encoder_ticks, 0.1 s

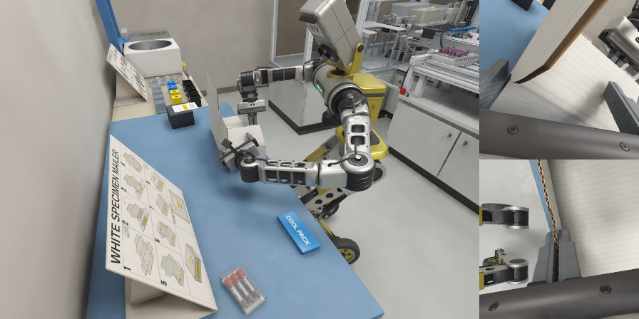R joints 81 13 -71 95 92 -86 -23, 388 80 843, -10 40 -91, 97 24 0, 3. L joints 66 75 -75 93 -14 57 -69, 467 238 875, 24 -96 -17, -87 -29 40, 110. Torso joints 234. Base. Camera 440 1047 1399, 1 -81 -59, -100 1 -3
2967,2193,1245,3134,3095,1072,1787,3,2795,2901,1200,3108,1894,2700,1267,110,234,0,0,2048

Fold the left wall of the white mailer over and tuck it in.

2965,2190,1238,3132,3089,1073,1791,0,2784,2924,1197,3165,1873,2616,1257,110,233,0,0,2048
